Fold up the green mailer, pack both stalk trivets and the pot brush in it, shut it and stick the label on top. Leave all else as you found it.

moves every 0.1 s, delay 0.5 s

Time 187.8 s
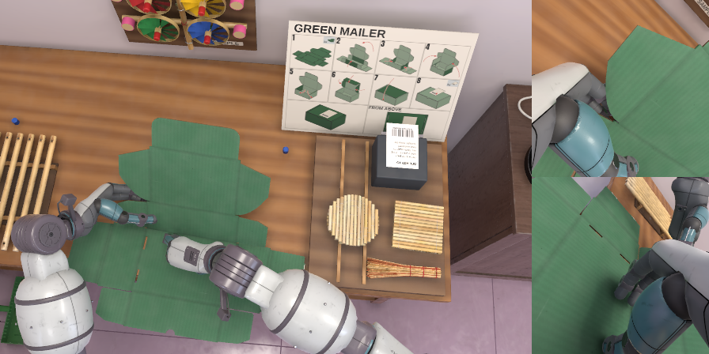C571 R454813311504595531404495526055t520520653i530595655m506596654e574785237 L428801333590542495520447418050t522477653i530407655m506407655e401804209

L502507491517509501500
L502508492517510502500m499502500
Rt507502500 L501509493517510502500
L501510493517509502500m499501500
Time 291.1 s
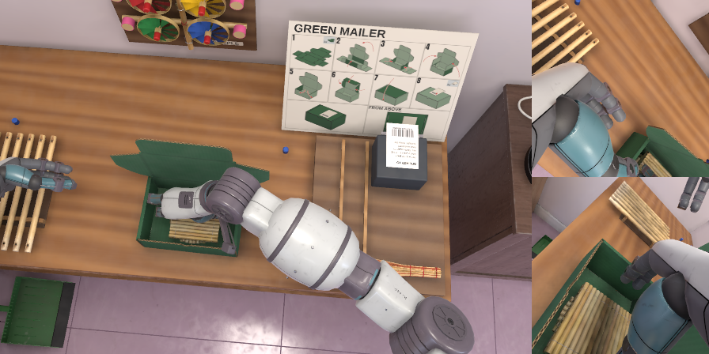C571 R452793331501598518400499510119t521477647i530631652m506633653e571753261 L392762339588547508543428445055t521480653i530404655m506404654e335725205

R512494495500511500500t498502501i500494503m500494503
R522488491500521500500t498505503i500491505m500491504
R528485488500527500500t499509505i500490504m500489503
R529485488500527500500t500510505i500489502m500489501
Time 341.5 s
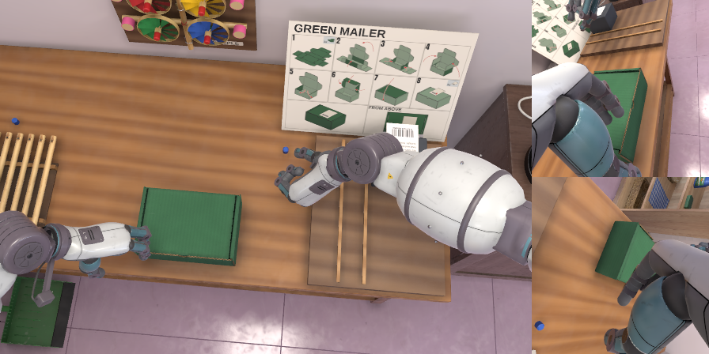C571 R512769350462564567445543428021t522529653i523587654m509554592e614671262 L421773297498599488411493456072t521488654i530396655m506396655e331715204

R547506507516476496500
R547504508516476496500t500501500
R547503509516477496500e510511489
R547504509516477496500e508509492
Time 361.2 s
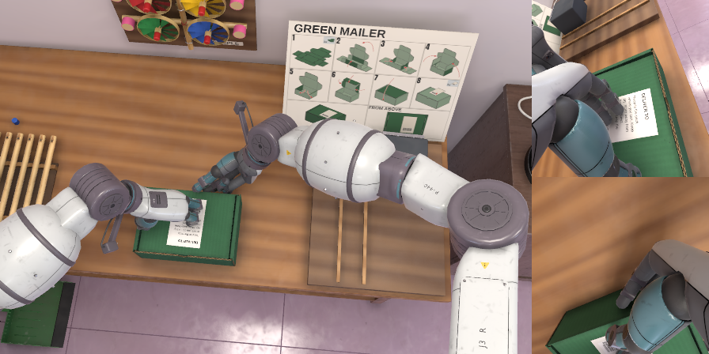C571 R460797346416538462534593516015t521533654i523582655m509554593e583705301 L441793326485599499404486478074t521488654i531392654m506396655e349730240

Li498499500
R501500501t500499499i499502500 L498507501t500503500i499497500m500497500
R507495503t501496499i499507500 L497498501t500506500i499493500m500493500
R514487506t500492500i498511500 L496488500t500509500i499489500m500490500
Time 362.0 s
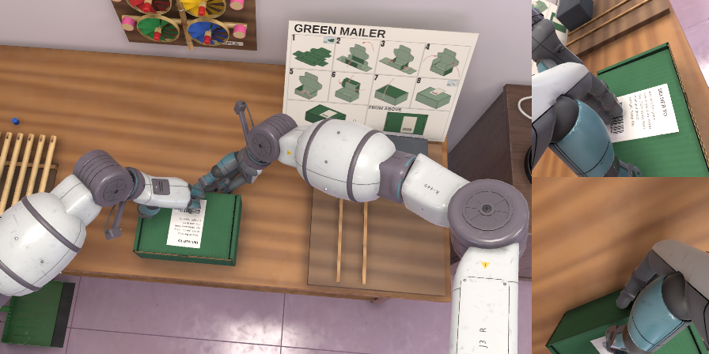C571 R460797346416538462534593516016t521533653i523583655m509554593e583705301 L442793331485599499404485477076t521490654i528392654m506395655e351731243

R539480499t500488500i500510500 L462478482
R540482499499499500500t500488500i500510500 L462479482
R541480500 L462477483
R541480499 L462478482
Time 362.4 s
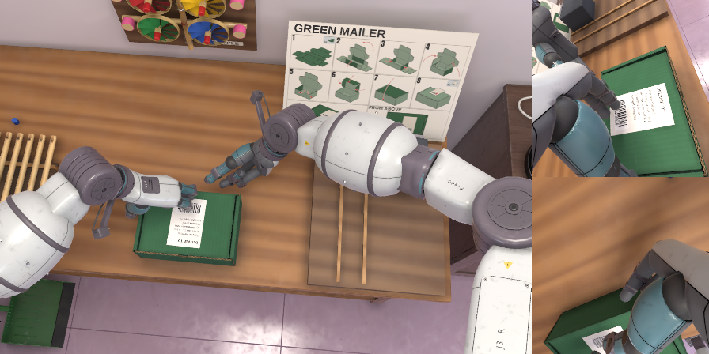C571 R473788348415538462534593516037t521520654i521598655m509554593e594698299 L434783327483598500404483477100t521502654i529381655m506383655e346725239

R541481499e529487484 L463478482
R537482499 L465479483
R524489499 L477487490
L491497496
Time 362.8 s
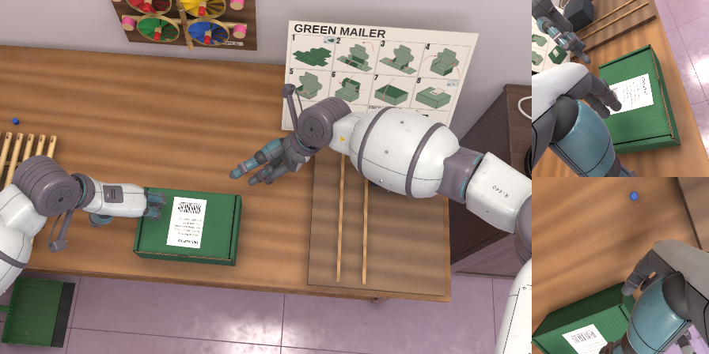C571 R487781348416538462534593516055t521507654i521609655m509554593e605694295 L420774321483598500404483477099t521502654i530382654m506382655e339716229

hold
hold
hold
hold
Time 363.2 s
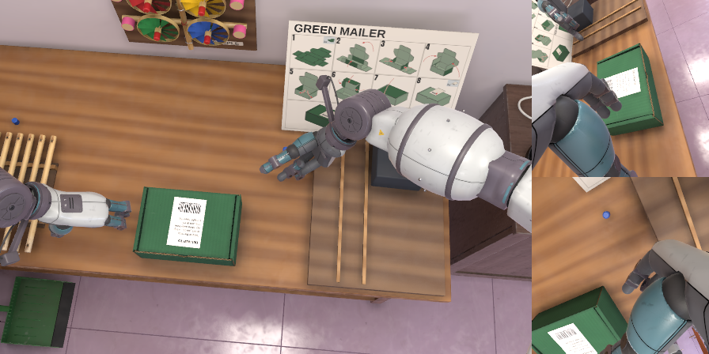C571 R503773348415537462534593516058t521504654i521611655m509554593e617689288 L406765314483598500404483477100t521502654i530382654m506382655e333704216

R500499498
R500499498 L500500499
R500499499
L500501500
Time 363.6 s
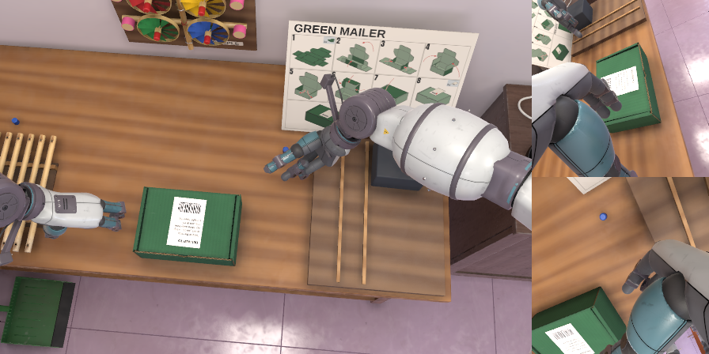C571 R504773348416537461534593515058t521504654i521611655m509554593e619688288 L405765314483598500404483477100t521502654i530382654m506382655e332703214

hold
hold
R489506501499500499500 L514506500499502498500i500502500m500502500
R478511503497500498500t500504500i500496500 L528512500499505496500t500496500i500506500m500505500
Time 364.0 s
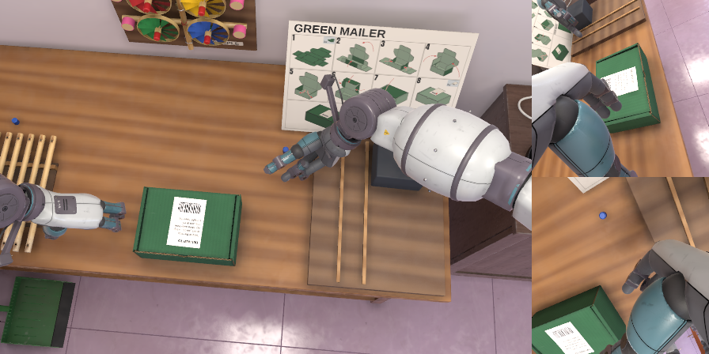C571 R504772347416537461534593516058t521504654i521611655m509554593e619688287 L405764313482598500404483477100t521502654i530382654m506382655e332703214

R471515504496500498500t500507500i500493500 L534517501499506496500t500493500i500509500m500508500
R471513506496501498500t500510500i500490500 L533516502500505495500t500490500i500510500m500510500e507515515
R472513505496501498500t500510500i500489500 L534515501500505495500t500490500i500510500m500511500e507514515
R473513503496501498500t500509500i500489500 L534514500500506495500t500490500i500511500m500511500
R473513502496501498500t500509500i500489500e471507513 L534514499500506495500t500491500i500511500m500511500
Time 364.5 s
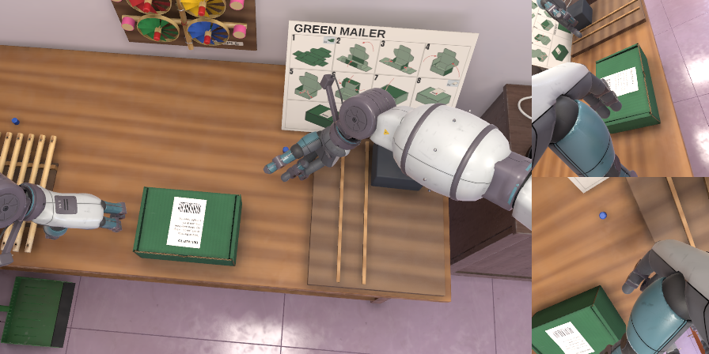C571 R503772348416538461534593515058t521504654i521611655m509554593e618688288 L407765313483599500404484477099t521502654i530383654m506383655e333704215

R473512504497501499500t500509500i501490500e471506512 L534514500500505495500t500491500i500511500m500511500
R473513504497500499500t500509500i501489500 L534515501500505495500t500491500i500511500m500511500
R475514503497500498500t500510500i501494500 L533516501500505495500t500491500i500510500m500510500
R479513501t500500499i500498500 L530516501500505495500t500490500i500505500m500505500
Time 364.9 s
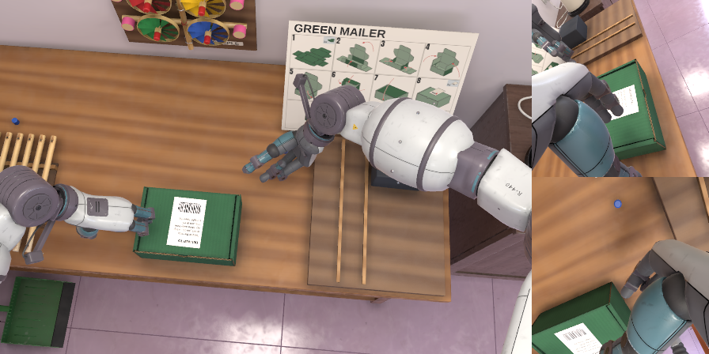C571 R491778349417538459537592509044t521513654i521601655m509554593e606692295 L421772314490599500402490485078t521492654i529394654m506394655e336711222

R483512500499501499500t501504499i501494499m500500499 L526515501500504496500t500500499i500501500m500501500
R486512498t500501500i500498500m500500501 L521515500500503497500t501493498i500506499m500504499
R487512497t500504500m500500501 L517515500500503498500t500499500i500501500m500502500
R489512498500500500500t500504500 L509515500t500496500
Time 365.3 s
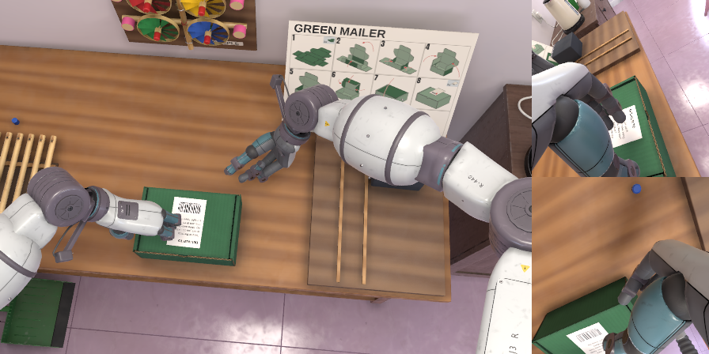C571 R480783350417537458539592504026t521524654i522587655m509554592e594695299 L436778314496600500400496493052t521481654i529408655m506408655e340719229

R490512497i500497499m500500499 L503516500t500497501
R492512495t500506499i501493498m500500497 L499515500500500499500t500492499i500505499m500503499
R494511493t500501500i500501500m499500500 L500513500t499500500i501500500m500499500
R495510492m500500501 L500511499t500501500m500499500
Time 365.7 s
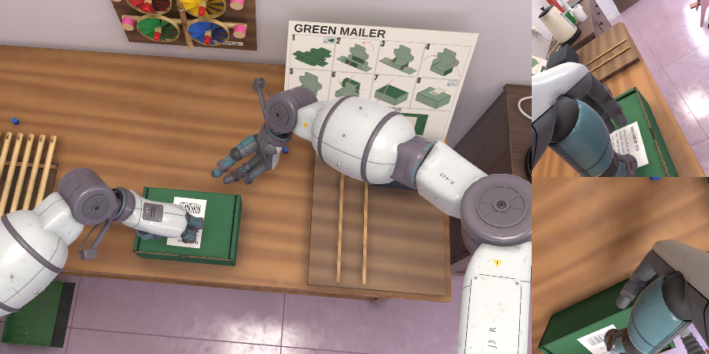C571 R472789350418537457541591502018t521529653i523582655m509554592e586699302 L447784314502600500400502499040t521474653i529414654m506414654e345727235

R496509492i499504501 L501511499i500497501
R498506495 L500510500
L500509502
L500508508t499500500
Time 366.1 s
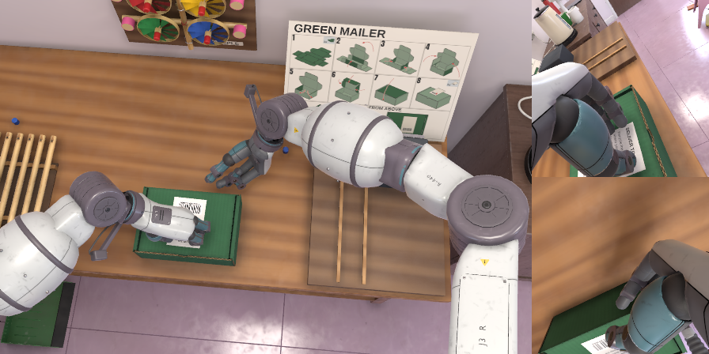C571 R467794349418537457541591502011t521535653i524578654m509554591e582703302 L449791314504600499400504501030t522467653i529417654m506416654e347731235

Ri500501500 L501507515
L502507521
L502507523t494501501e509505513
L501507523t492501501
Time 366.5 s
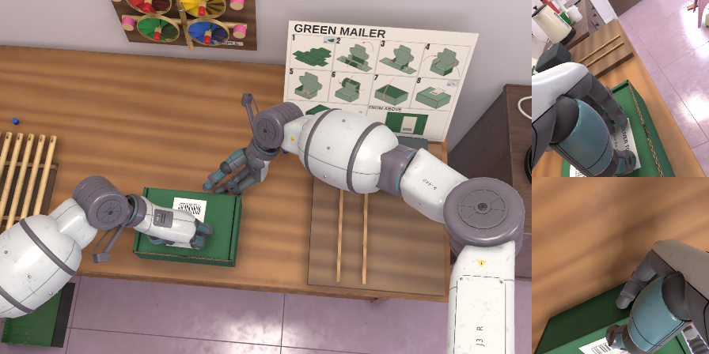C571 R466797346418537457541591502014t521534653i523582655m509554593e582705302 L450795314504600500400504501034t522469653i530415655m506415654e348732235

L500507523t491502501
Ri499502500 L501508522t490503501
Ri498503501 L501508523t489504501
L501508523t489505500
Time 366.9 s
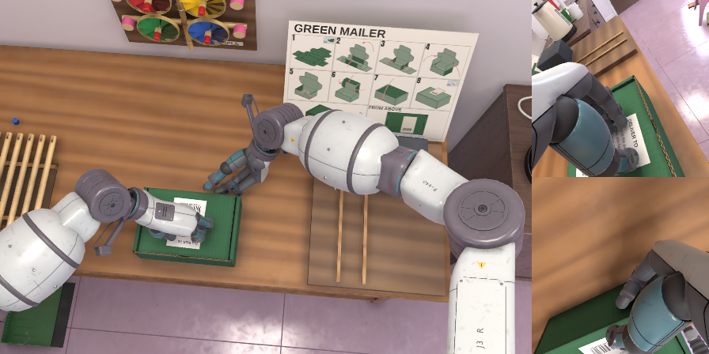C571 R466797346418538457541591502014t521534653i524581654m509554593e582705302 L450795318503600499400503501033t526468653i530415655m506415654e350734238

L501509521t488506500
L500509515t488506500
Lt488506500
Ri499504500 Lt488506500
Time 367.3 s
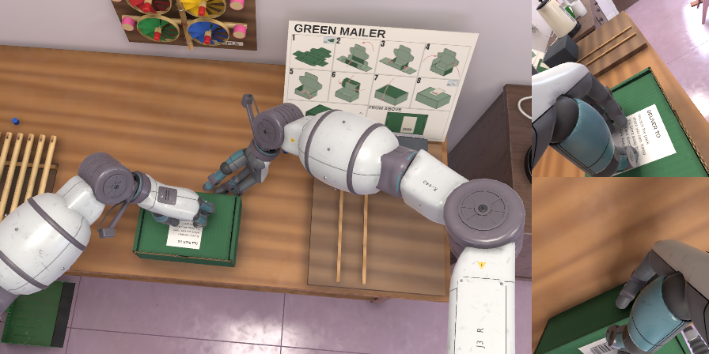C571 R466797346418538457541591502014t521534653i524581654m509554593e582705302 L451795327503600499400503501031t526466653i530415655m506415654e354735244

Lt488506500
L499508501
L499501499501500499500t491506500
L498494494501500500500
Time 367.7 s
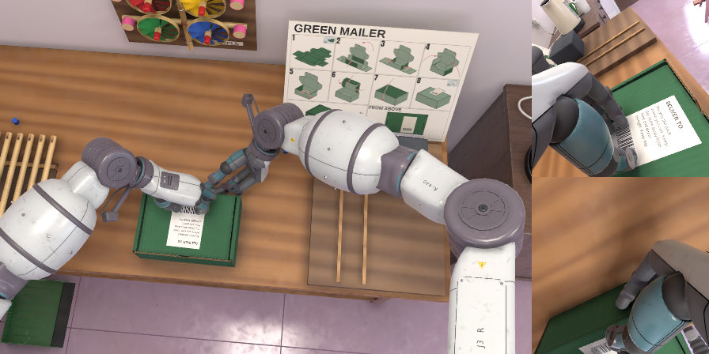C571 R466797346418538457540591502014t521534653i523581655m509554593e582705302 L451794334502600499400502500032t524467653i530415655m506415654e358737249

L498490483501500503500t497504500
L498489472501499506500t506498500
Ri500498500 L499493463501498508500t509496500
L499497462501498509500t508496500e485486486
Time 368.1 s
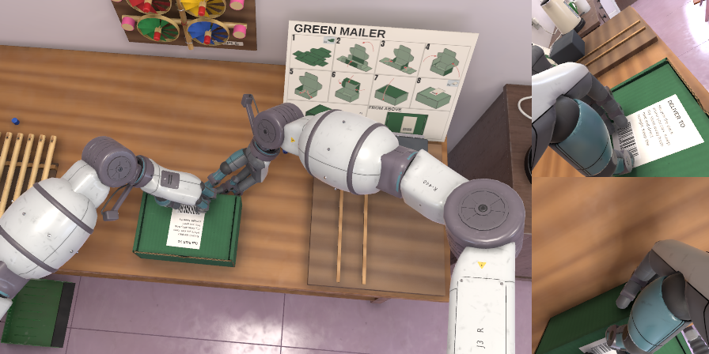C571 R466797346418538457540591502014t521534653i523582654m509554593e582705302 L452794334502600499400502500034t519469653i530415655m506415654e358737249

L499502470501499507500
Ri500498500 L499508480500499505500
L499515489
L499516496
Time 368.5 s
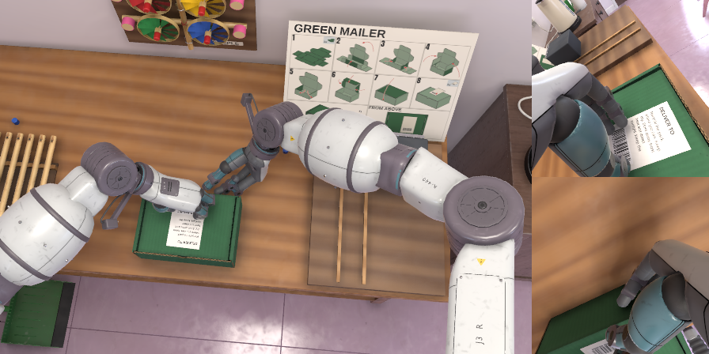C571 R466797347418537457541591502016t521534653i522585655m509554593e582704302 L451791328497600501400497500038t513473653i530415655m506415654e354734246

L500511506
L500508513
L500507520
Ri500501500 L500507522i500496501
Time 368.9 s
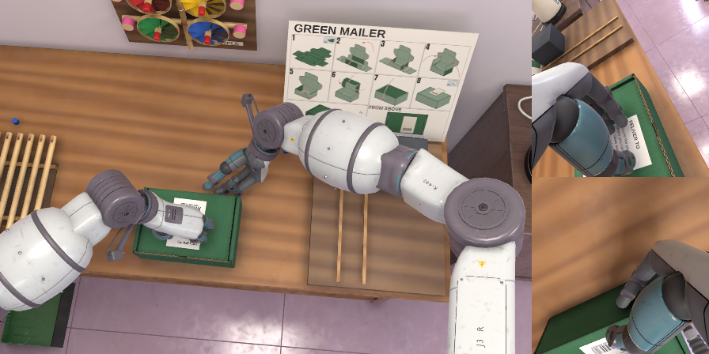C571 R466797346418537457541591502015t521533653i523583655m509554593e582704302 L450791315487599502401487497035t521470653i530415655m506415654e349730241

L500506522i500494501
L500506522i500493501
L500506521i499491502m500498502
L500506521i499491502
